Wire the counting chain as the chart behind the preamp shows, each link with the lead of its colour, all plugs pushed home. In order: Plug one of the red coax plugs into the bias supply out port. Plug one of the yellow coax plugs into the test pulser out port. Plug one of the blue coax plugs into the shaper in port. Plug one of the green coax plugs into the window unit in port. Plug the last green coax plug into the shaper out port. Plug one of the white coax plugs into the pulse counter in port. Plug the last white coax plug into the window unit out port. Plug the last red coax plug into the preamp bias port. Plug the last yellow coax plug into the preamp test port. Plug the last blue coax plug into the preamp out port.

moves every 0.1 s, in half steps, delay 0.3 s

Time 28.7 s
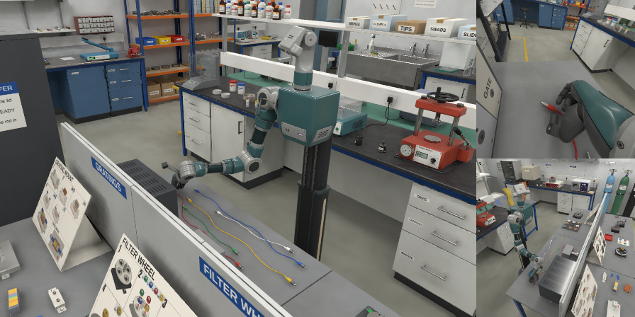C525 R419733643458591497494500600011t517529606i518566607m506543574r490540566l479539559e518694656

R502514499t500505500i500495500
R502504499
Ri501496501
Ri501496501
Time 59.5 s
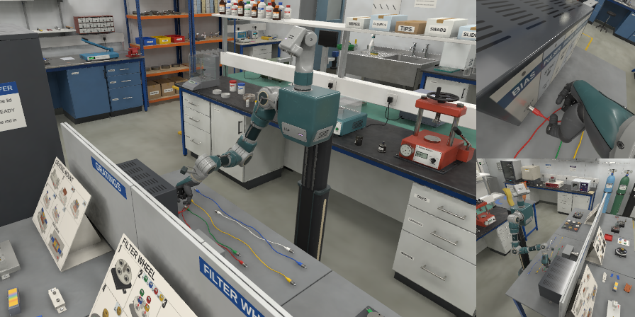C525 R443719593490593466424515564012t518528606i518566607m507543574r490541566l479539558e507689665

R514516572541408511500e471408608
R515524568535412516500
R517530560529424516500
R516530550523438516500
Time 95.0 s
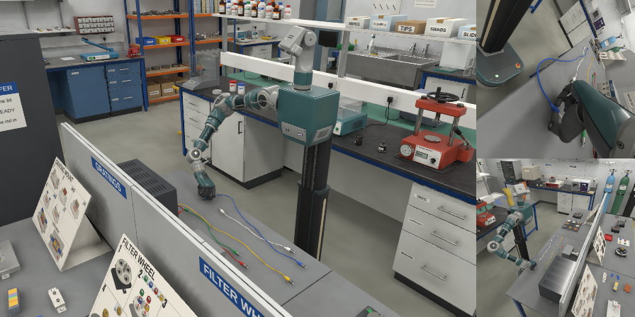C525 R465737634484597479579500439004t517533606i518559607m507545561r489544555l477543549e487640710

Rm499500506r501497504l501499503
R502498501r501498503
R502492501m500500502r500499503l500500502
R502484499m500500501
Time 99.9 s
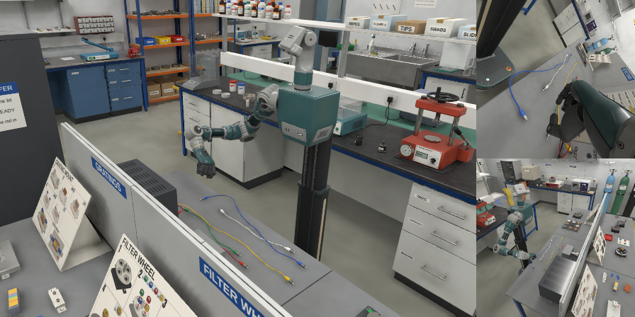C525 R465706631483595475578498437011t517529607i517566607m506543574r490540566l479539559e514673703

R496488447473518501500e513508497
R494486445471520500500e513508497
R493480442469524500500e515508498
R489476441467528499500e518510496
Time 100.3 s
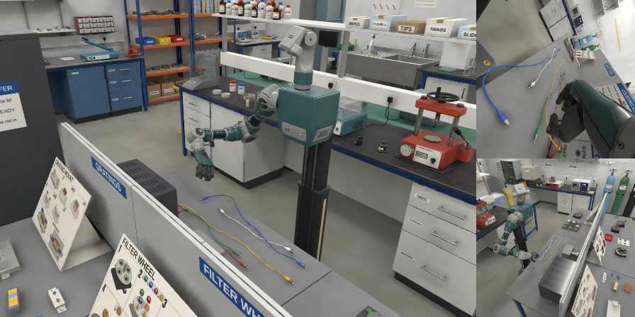C525 R464704621479591463571488430011t517529607i517566607m506543574r490540566l479539559e516674703

R487472441464530496500e520510495
R482466443462534496500e520510495
R476462450460538493500e522512496
R474462458461540492500e524512494
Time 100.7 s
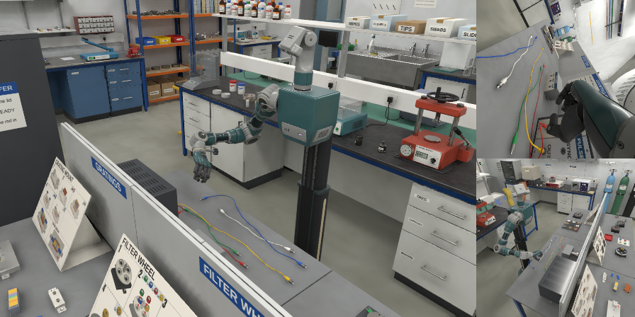C525 R461700610472582450559473424011t517529607i517566607m506543574r490540566l479539559e519676702

R470462467459542491500e525512492
R465464476460546487500e527512493
R462466488460548485500e527514491
R461472500462550481500e530514489
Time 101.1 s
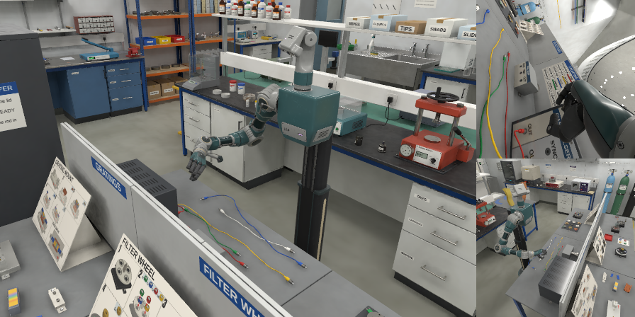C525 R456692598461568438535449421011t517529607i517566607m506543574r490540566l479539559e522678701

R460480512464552480500e530514489
R461482521463554477500e530514487
R467478529459554475500e533516484
R476478535458554470500e536516483
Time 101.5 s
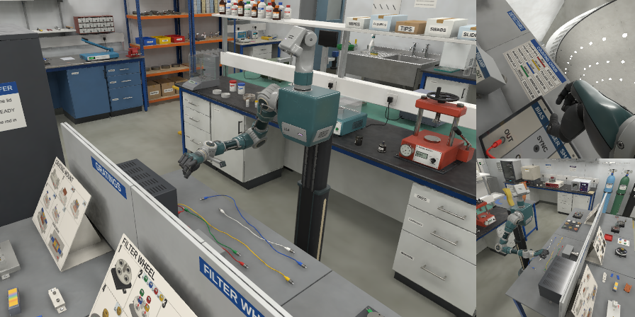C525 R445684596444555438496423436011t517529607i517566607m506543574r490540566l479539559e527680700

R482478543456554470500e536516483
R489490549459554466500e534514482
R496500553462552465500e534512482
R506512555464550463500e533512484
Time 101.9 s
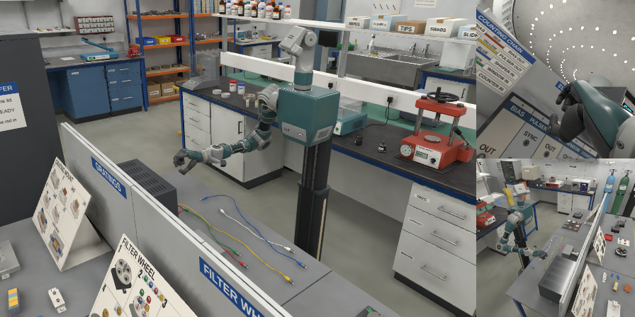C525 R437680603432551447459414469011t517529607i517566607m506543574r490540566l479539559e533682698

R516524556465548462500e531510486
R525532552469548463500e528508487
R532536550473546462500e526506486
R537540545475542462500e525506486
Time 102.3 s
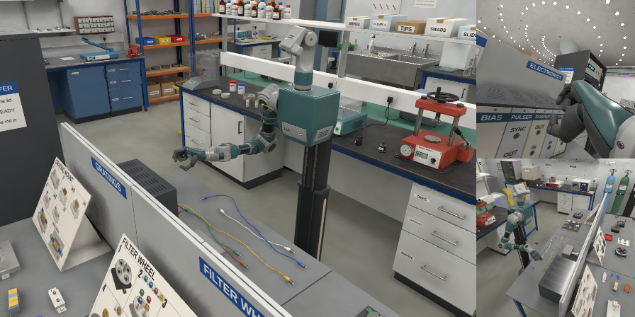C525 R437682615429557459434426513011t517529607i517566607m506543574r490540566l479539559e540684694

R545542539477538463500e522506487
R551542534481536462500e522506487
R554538529485534465500e520504489
R556536523486530467500e517504490
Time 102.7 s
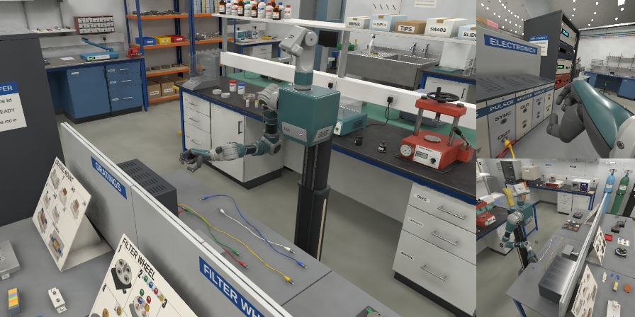C525 R443689625434567467426449545011t517529607i517566607m506543574r490540566l479539559e546686692

R554532521488526468500e515504490
R554528517491522471500e515504492
R550522514495520474500e512502493
R545520510494518478500e510502492
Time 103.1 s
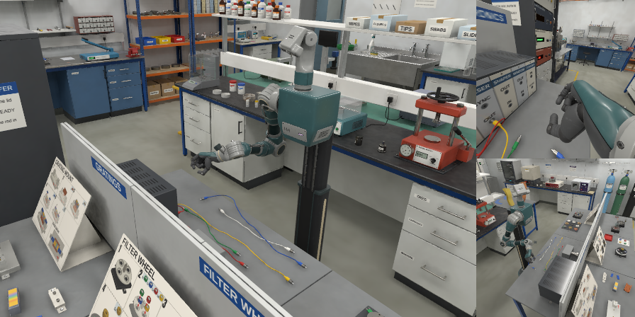C525 R456699633447581473432479570011t517529607i517566607m506543574r490540566l479539559e551687689

R540514507495514482500e508502494
R532512504498510485500e505502495
R524508502499508487500e503500497
R516504500498504491500e501500498
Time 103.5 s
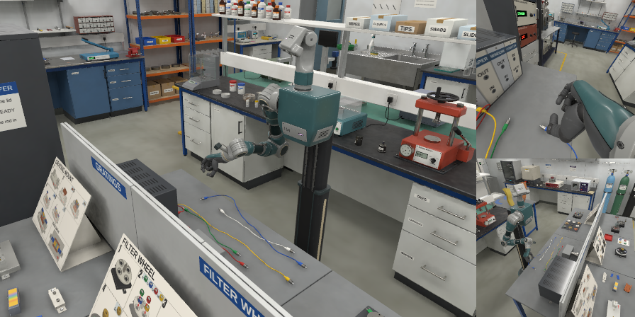C525 R466704636459588475440495580011t517529607i517566607m506543574r490540566l479539559e554687687

R508502500499502496500
hold
hold
hold
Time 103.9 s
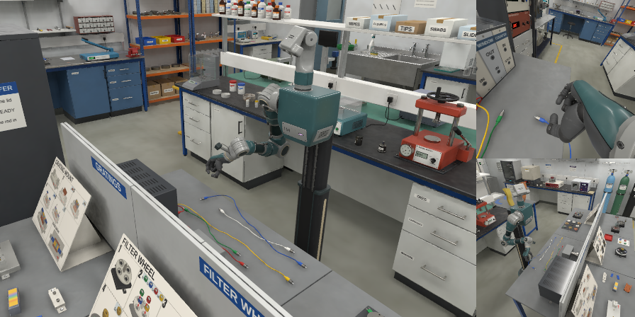C525 R471706636465590476443500582011t517529607i517566607m506543574r490540566l479539559e555687687

hold
R501522498
R501550498
R501574498e518490509
R501584498501500502500e511490511
R501574498e498492516
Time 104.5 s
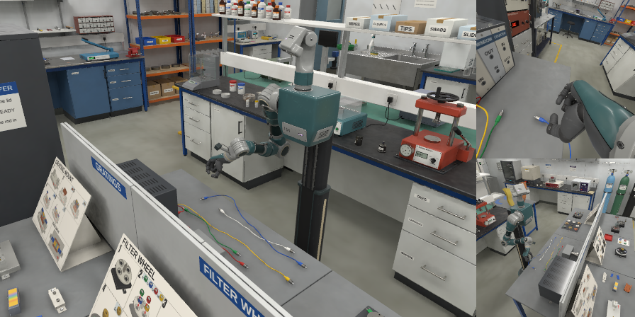C525 R471708636465591476444500583011t517529607i517566607m506543574r490540566l479539559e556687686

R502552499e494496513
R502526501
R502508499
hold
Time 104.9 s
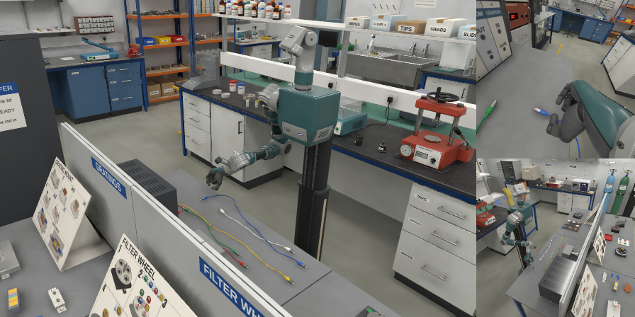C525 R471723636465591477444500583011t517529607i517566607m506543574r490540566l479539559e558686688

hold
R501500498
hold
R491508494
R475520487
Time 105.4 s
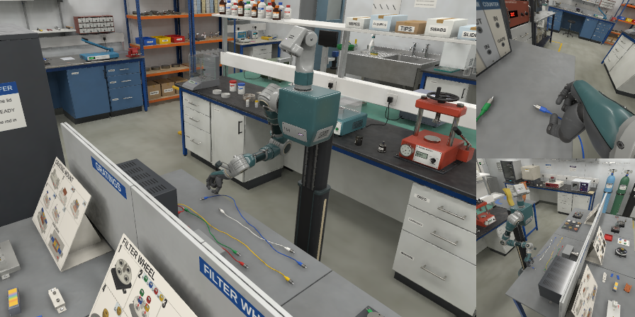C525 R471728636465591477444499583011t517529607i517566607m506543574r490540566l479539559e558686689

R469530485498502499500
R476534489
R488532492
R497530497e490502497
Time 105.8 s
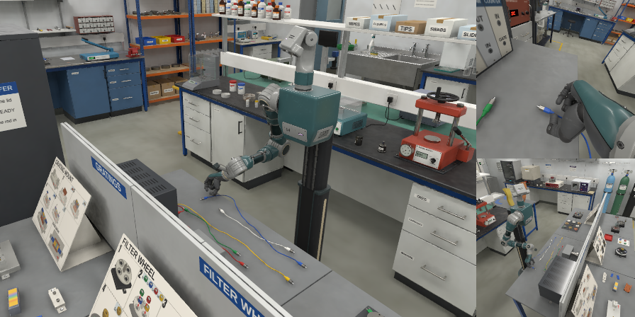C525 R468731635465591476444500583011t517529607i517566607m506543574r490540566l479539559e556687687

R502524499
hold
R502506501t500499501
Rt500504501i501496501
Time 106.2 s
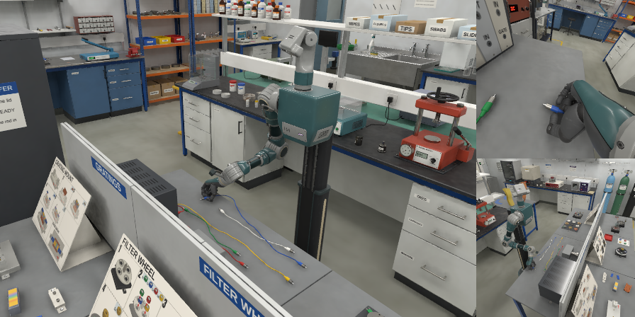C525 R465737634465590476444500583011t517529606i517566607m506543574r490540566l479539559e553689684

hold
Ri500495501
Ri500495500
Ri500495500
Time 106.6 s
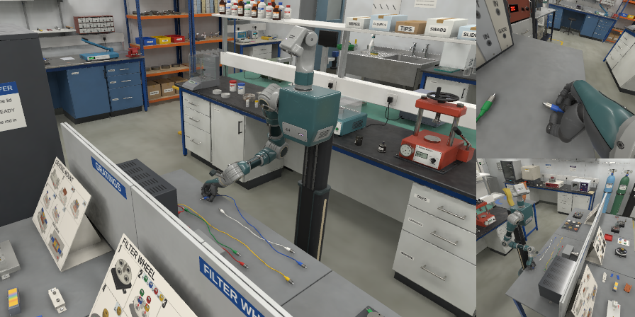C525 R465737634464590476444500583008t518530606i518564608m506543574r490540566l479539559e553689685

Rt499502500i500495500
Rt499502500i500495500
Rt499499500i500499500
Rt500508496i502492496m500500499r500501499l500500499
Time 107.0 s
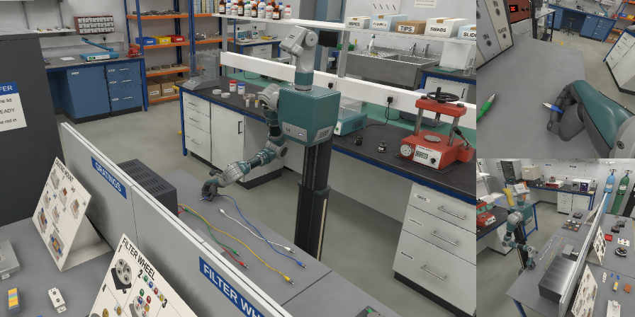C525 R465737634464590476444500583003t519533606i518559608m506543574r490540566l479539559e553689685

Rt501517490i503485489m500500497r500500497l500500497
Rt502523486i504480485
Rm500500497r500500497
Rt503523486i504479485m500500497r500500497l501501498
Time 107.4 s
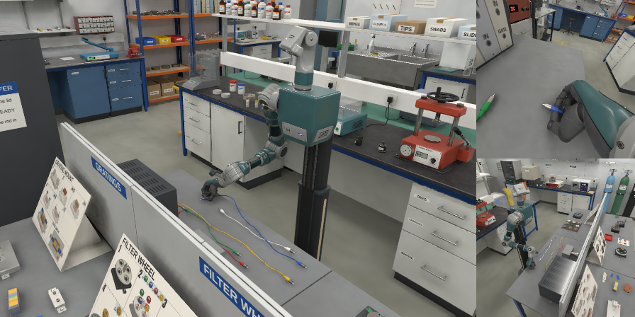C525 R465738634465590476444500583000t519535605i519556607m506543574r490540565l479539559e553689685

Rm500500497l501501498
R502506499m500500497r500500497l501501498
Rm500500497r500500497l500500498
hold
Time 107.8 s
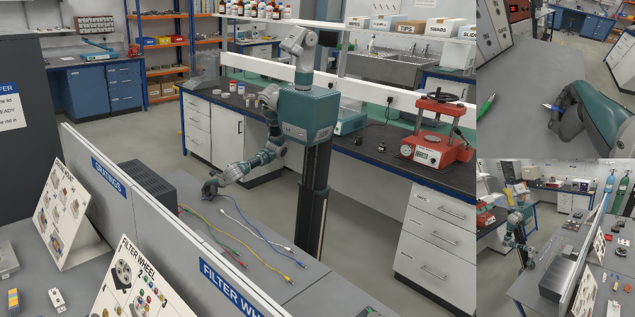C525 R465738634464590476444500583000t518536605i519556607m506544569r490540562l479540556e553689685

Rm500500497r500501497l500500498
hold
hold
R502492499m500501498r500501499l500501499
R501478498501500498500
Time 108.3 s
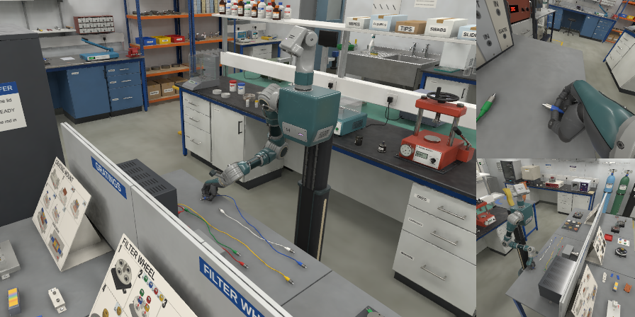C525 R465738634464590476444500583000t518536605i519556607m506544565r490540558l479540553e553689685

R493466496t503520487i505480485r499501499l500501499
R484464491499500498500t502516490i504483489m500501498r499501499l500501499
R461460483495498495500t501512493i503487492r500501498l500501498e455510490
R440456476494498492500t501509495i502489494r500501499e432514482
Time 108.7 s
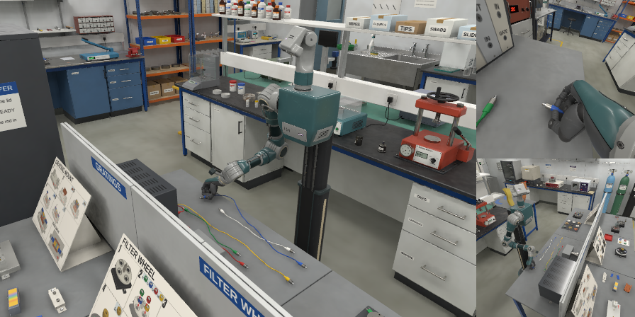C525 R465735634465591476444500583000t518536606i519556608m506545563r490541557l478541551e553689685

R425460471492496490500r500502499l500500499
R420470468492496490500m500500501r500501500l500500501
R416482467492496490500
R414492464492496490500e413502460
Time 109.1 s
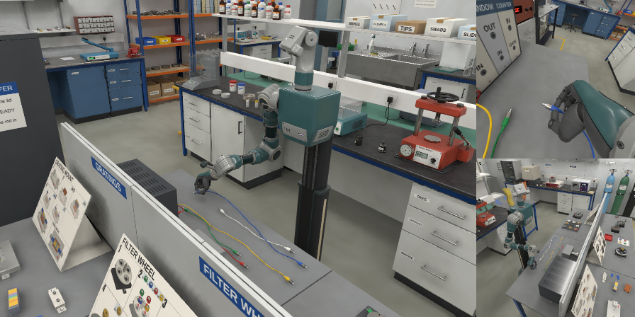C525 R455726630469591473443506582000t518536606i519556608m506545561r490542555l478542550e544691682

R418506467492496490500t502512493i503487492r500500501
R425518470494496492500t501515492i503485490l501499500
R446514471495496495500t502517490i504483488
R464506474t502519488i504481486
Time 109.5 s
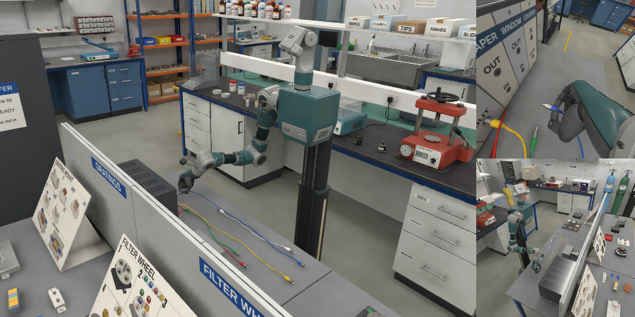C525 R436723623478592467442515580000t518536606i519556608m506545562r490543555l478543550e526693673

R483500485t503521486i505480484
Rt502518490i504483488r499500499
Rt501513493i503486491m500500499r499501498l500501499
Rt501509495i502490493
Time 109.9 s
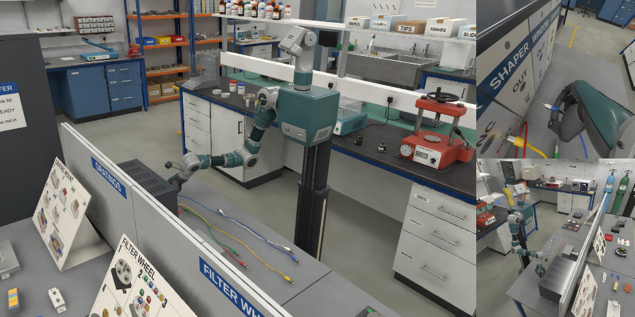C525 R426726617482591464441519578000t518536606i519556608m506545562r490543556l478542551e515692665

Rr500501500
Rm500500501r500500501l500500501
R497500495500498500500
R489500487501494498500
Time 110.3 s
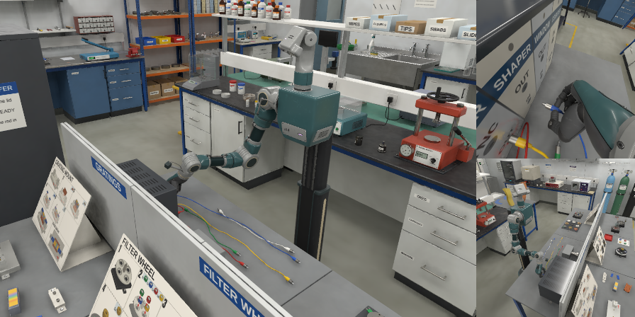C525 R425726617482591464441519578000t518536606i519556608m506545561r489544555l478543550e515692664

R482498483503492497500
R482498483503492497500
R489498489503492497500
R497498495
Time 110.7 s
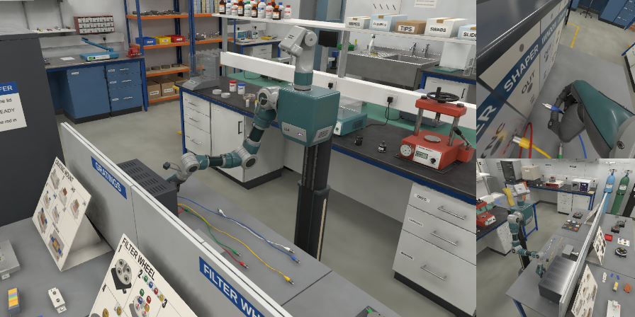C525 R424726615483592463439519577000t519535605i519556607m506545562r490544556l477542551e513692664

R502498499
hold
hold
hold
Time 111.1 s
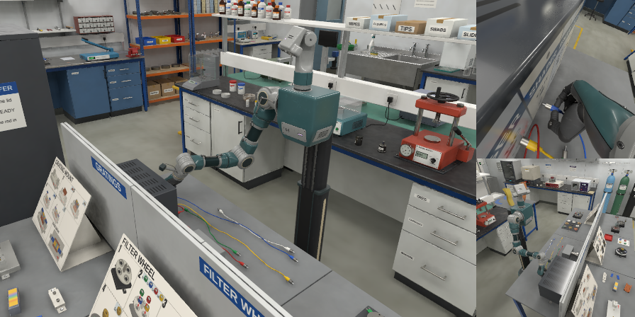C525 R421726613487593465436519574000t519535605i519556607m506545562r490544556l477542551e509691662

R501498498
R499498498
R497498495
R495498495
R494498492499504502500
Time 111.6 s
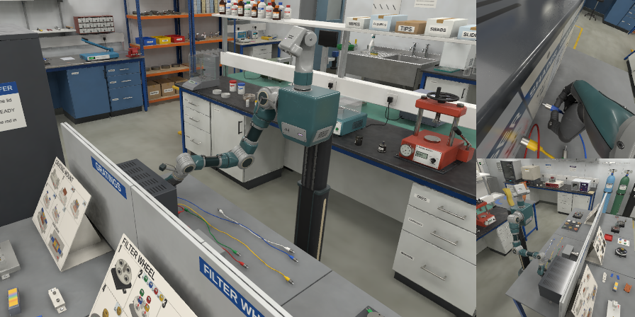C525 R421726613487593465436519574000t519535605i519556607m506545562r490544556l477542551e509691661

R494498490499506502500
R495498488500506500500t502513494i503488493
R492498490500506500500t503515492i503486491
R490496489500506500500t503517491i504484489
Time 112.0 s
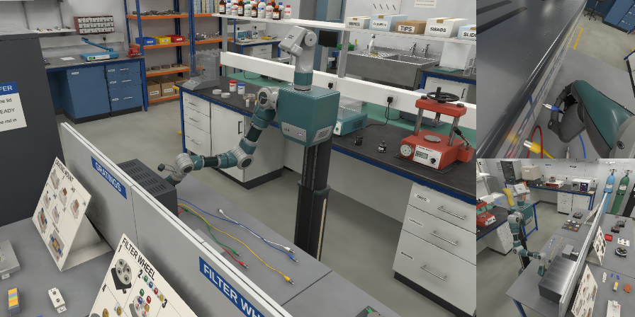C525 R419726612486593465436519575000t518535605i519556607m506545562r490544556l477542551e508690660

R492496490t504519489i504482487
R491498487499504502500t505521487i505480485
R491498487t505522486i505479484
R489496487499502502500
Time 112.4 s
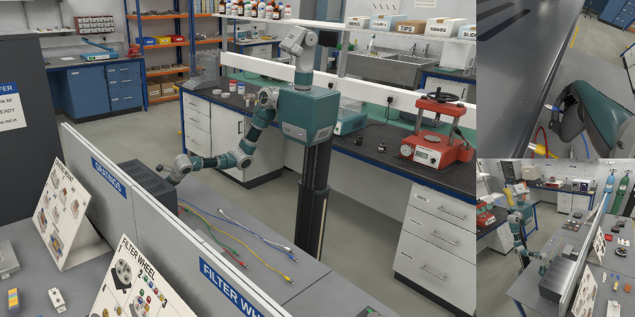C525 R418726611485593466440519577000t517536605i519556607m506545562r490544556l477542551e507690657

R490496489500502500500
R491496487e486494496
hold
hold
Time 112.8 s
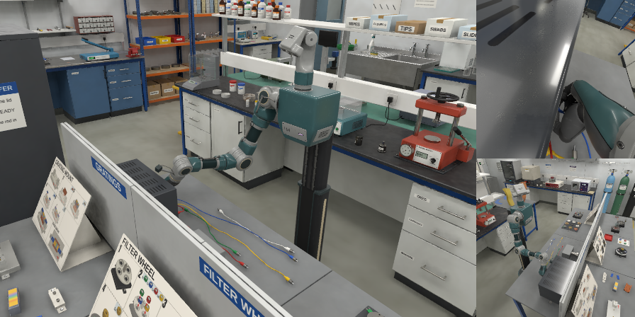C525 R417727610484593466442519579000t517536605i519556607m506545562r490544556l477542551e507690656

hold
R494496492497498503500
R497496495494496507500
R499496498494496509500
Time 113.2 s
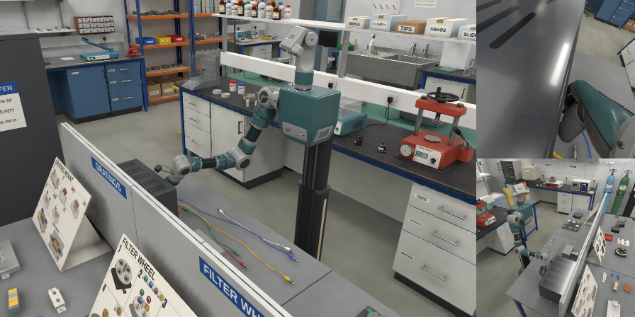C525 R417726610484593466443519580000t516536605i519556607m506545562r490544556l477542551e506690656

R502496501494496509500
R506496502495496509500
R507496504496496507500
R507496504497498505500t503522485
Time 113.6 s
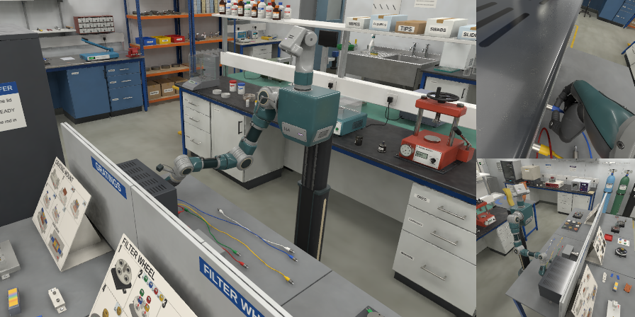C525 R417726610482591463441520578000t517536605i519556607m506545562r490544556l477542551e508691658

hold
hold
hold
R504498501t502517489i504483488
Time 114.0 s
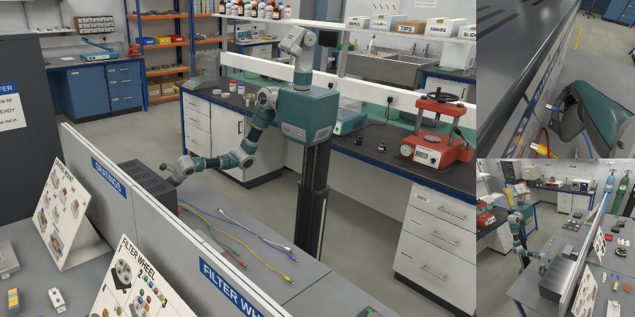C525 R418727610478589460438519576000t518536606i519556608m506545562r490544556l477542551e511691661

R502498501t500506497i501493497
R502496501t500499500i500501500
R502494501t500499500
R504490501t500498500i500502500
R510484503t500498500i500502500
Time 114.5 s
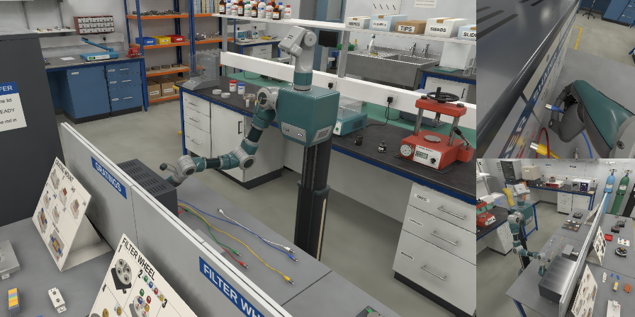C525 R418727610478589459438519576000t518536606i519556608m506545562r490544556l477542551e511691661

R524474502500494500500t500494501i499506499m500499502r500499501l500499501
R544468499500488500500t500495500i499508499m500499505r500498505l500499503
R570472486501476502500t500496500i499506500m500499506r500499504l501499504
R593480469503462503500m500500506r500498506l501498506e540502550
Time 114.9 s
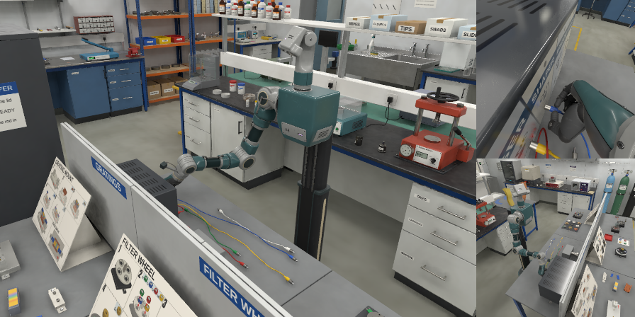C525 R418725611477589459438519576003t518534606i518559608m506545562r490544556l477542551e511691661

R609484457505454503500m500500506r500500504l501499503e541498557
R614486452505450505500m500499505l500500503e540496552
R614492439503448505500i500499500r500500502l500500502e534494542
R608496430503446505500m500500502r500500502e521494530
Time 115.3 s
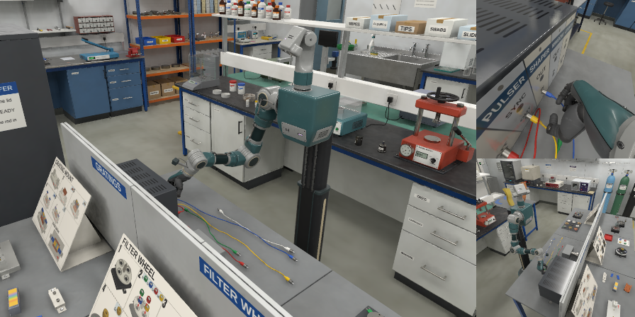C525 R429719609482589457428518567011t518529606i517566608m506544568r490542560l478541554e518692669

R602502420503444505500e507496519
R598506414501442504500r500499501l501500501e498498508
R594508411498442506500r500499501e492498500
R595508410498444506500l501499501e486500490
